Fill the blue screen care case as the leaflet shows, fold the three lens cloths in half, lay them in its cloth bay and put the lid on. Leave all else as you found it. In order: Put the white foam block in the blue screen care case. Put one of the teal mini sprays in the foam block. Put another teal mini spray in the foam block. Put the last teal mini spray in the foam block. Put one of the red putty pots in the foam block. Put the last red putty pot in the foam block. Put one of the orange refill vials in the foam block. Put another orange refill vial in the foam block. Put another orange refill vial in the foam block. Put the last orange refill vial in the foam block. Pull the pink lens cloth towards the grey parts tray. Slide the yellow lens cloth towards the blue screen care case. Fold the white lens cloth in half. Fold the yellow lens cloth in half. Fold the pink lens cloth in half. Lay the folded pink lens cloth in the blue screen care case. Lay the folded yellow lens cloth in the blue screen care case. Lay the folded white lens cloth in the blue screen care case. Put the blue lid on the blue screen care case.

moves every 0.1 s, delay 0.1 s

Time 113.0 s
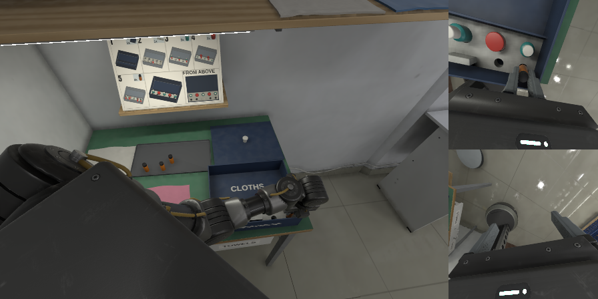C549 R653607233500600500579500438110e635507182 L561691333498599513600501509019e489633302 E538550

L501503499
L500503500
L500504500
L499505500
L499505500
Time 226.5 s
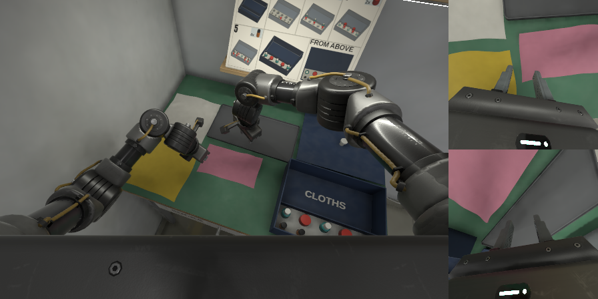C559 R521677369510598518442491581043e560582328 L476677348515595527578505438042e417626292 E500560

R489502504496494497500 L509502485492510503500e496470534
R490501504496495498500 L509501486492510503500e502474528
R492501503497496498500 L509500488493508502500e505480522
R494501502498497498500 L507500491495506502500e505486515
R496500501499497499500 L505500494497504501500e504491509
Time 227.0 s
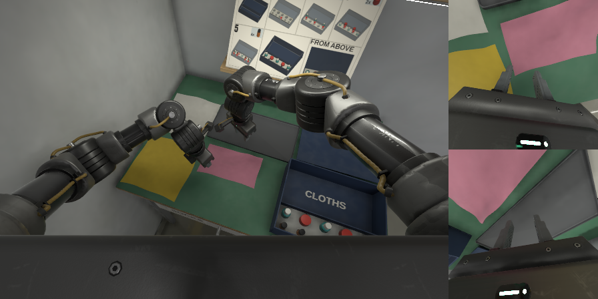C559 R516678371512598512436498576043e548581327 L480678342513598514568501427042e416612307 E500560

hold
hold
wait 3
L501499500
R500500500
hold
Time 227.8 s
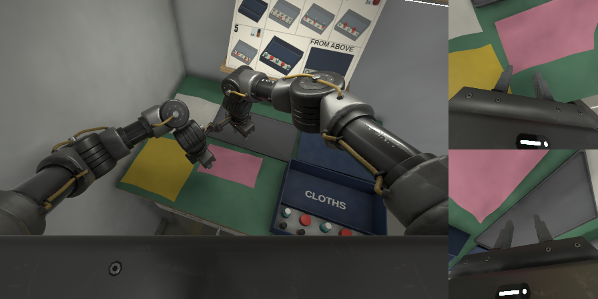C559 R516678372513598512434499575043e546581326 L481678341513598512566500425042e417610310 E500560

hold
R501500499500502501500 L501501501500498500500
R503500499500503501500 L502502503500496499500e498498502
R506499498500505503500 L503504506501493498500e498499501
R508499497501507504500 L504504509502490497500
R510498496501510505500 L505506510502487496500
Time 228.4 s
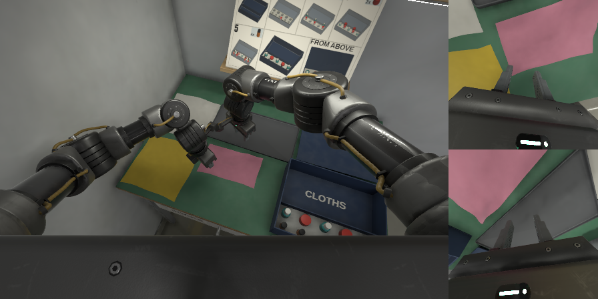C559 R517678371511599512437498577043e548581327 L482679342514598513569500428042e417610310 E500560

R511498495501511506500 L506506512502485495500
R512497495501512506500 L506507513502484495500
R513498494502512506500 L506507514503483495500
R511498494502512506500 L506507513503483494500
R510499493501512507500 L505506514503483494500
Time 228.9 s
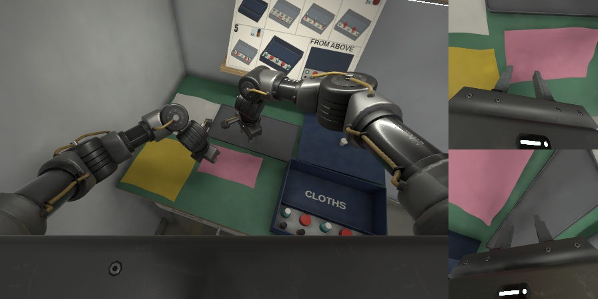C559 R522677369505599513452491587043e562582328 L484682348517597519584496446042e417613308 E500560

R506499493501513507500 L502505514502483495500
R504500492501514506500 L500503514502483497500
R501499492500515506500 L498501512501482498500
R500500491500515505500 L496501511500482498500
R498500490500515505500 L495500511499482498500
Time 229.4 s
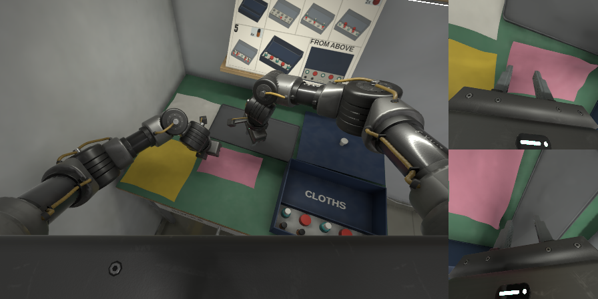C559 R525676366498599514473485595043e574585326 L485684355517595527596491472042e418616305 E500560

R497501490500515505500 L494498512499482499500
R496500490499515506500 L493498511499482499500
R495501490499515506500 L492498512499482499500
R495501490500515505500 L492498511499483499500
R494500490500515505500e506506496 L493497511499483499500e508497504
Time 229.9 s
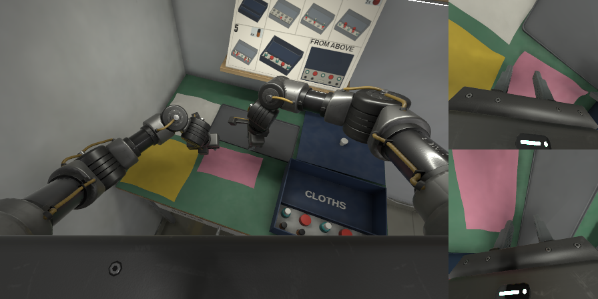C559 R523677361492599515499485599043e579589323 L482683360510595529599489501042e421617304 E500560

R494501490500515505500 L493498511498482499500
R494501491500515505500 L493498511499482499500
R493501491499514505500 L494498511499484500500
R492501491499513504500 L495497509500485500500
R489501490500512503500 L495496509500486500500
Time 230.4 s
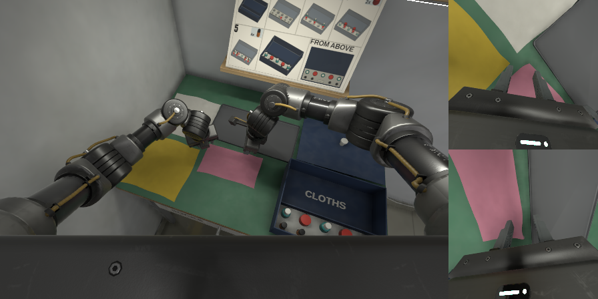C559 R520677357489598517524486596043e582593321 L479683365503596529595488529042e425616306 E500560

R487501490500512503500 L495497508500487499500
R486501490500512503500 L495496509500487499500
R487502492500512503500 L496497509500487499500
R487502492500512503500 L496496510500486500500
R487502492500511503500 L496496509500487500500
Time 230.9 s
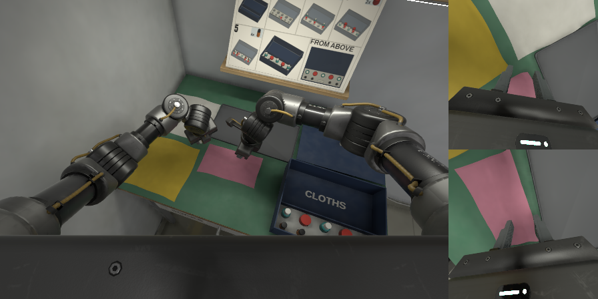C559 R515678353487597520544488589043e580597319 L477681370498596529586487550042e429615306 E500560

R486501491500511504500 L496496509500487500500
R486501491500512504500 L496497508500487500500
R487501492499511503500 L496497508501487500500
R488501493499510502500 L497497507501488500500
R491501495500508502500 L498497506500491500500
